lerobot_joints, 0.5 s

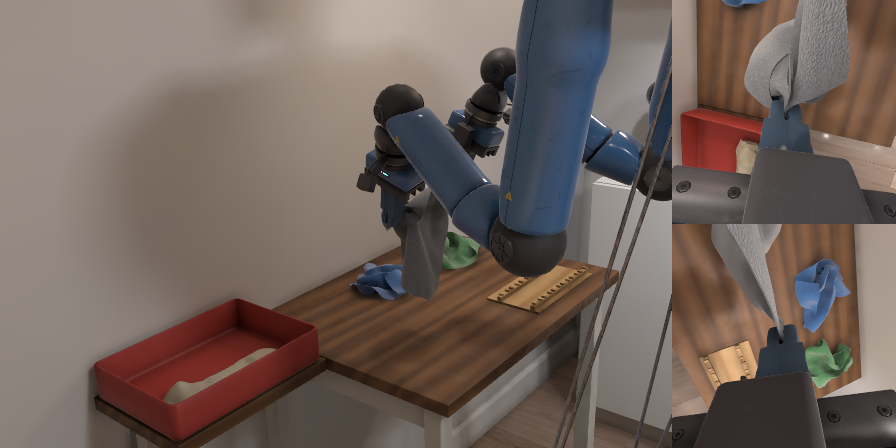R joints -14 1 126 2 -104 -76, 473 -107 287, 37 13 -92, 93 0 38, 2. L joints -16 2 119 9 -100 -73, 477 69 261, 30 -25 -92, -95 0 -31, 3. Torso joints 790. Base. Camera -374 1052 702, 67 -67 -33, -72 -70 -5
{"right_j1.pos": -14.3, "right_j2.pos": 1.0, "right_j3.pos": 125.6, "right_j4.pos": 2.1, "right_j5.pos": -103.5, "right_j6.pos": -76.4, "right_grip.pos": 2, "left_j1.pos": -15.6, "left_j2.pos": 2.2, "left_j3.pos": 119.2, "left_j4.pos": 9.0, "left_j5.pos": -99.9, "left_j6.pos": -73.4, "left_grip.pos": 3, "t1.pos": 790.3, "forward.pos": 0.0, "left.pos": 0.0, "turn_left.pos": 0.0}

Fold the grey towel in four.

{"right_j1.pos": -19.2, "right_j2.pos": 3.8, "right_j3.pos": 127.0, "right_j4.pos": -5.9, "right_j5.pos": -108.7, "right_j6.pos": -74.2, "right_grip.pos": 0, "left_j1.pos": -11.6, "left_j2.pos": 2.2, "left_j3.pos": 112.3, "left_j4.pos": 23.7, "left_j5.pos": -94.5, "left_j6.pos": -73.1, "left_grip.pos": 2, "t1.pos": 790.3, "forward.pos": 0.0, "left.pos": 0.1, "turn_left.pos": 0.0}
